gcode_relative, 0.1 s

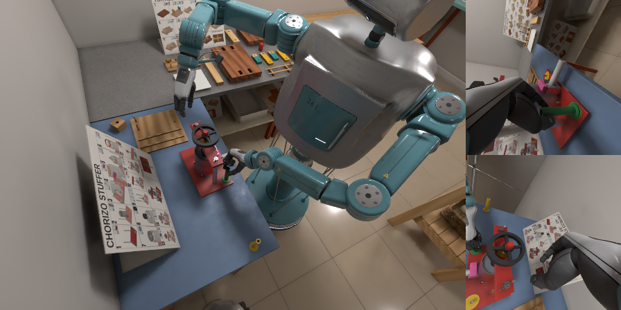R 448 -327 302, -1 0 -100, 91 42 -1, 19, tips 15 23 125, 15 70 125, 6 44 74. L 414 -143 92, 48 -15 -86, 30 96 1, 9, tips 16 -30 124, 17 -63 125, 7 -45 63. Base. Camera 754 120 840, -45 -33 -83, -70 71 10

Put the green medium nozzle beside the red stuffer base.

T1 G91 G1 X0.0 Y0.0 Z0.0 A0.0 B0.0 C0.0 S18.4
T2 G91 G1 X0.0 Y0.0 Z0.0 A0.0 B0.0 C0.0 S18.4
T2 M100 (thumb) 0.0 -1.0 0.0
T2 M100 (index) -0.9 0.0 0.0
T2 M100 (middle) 0.0 0.0 1.0
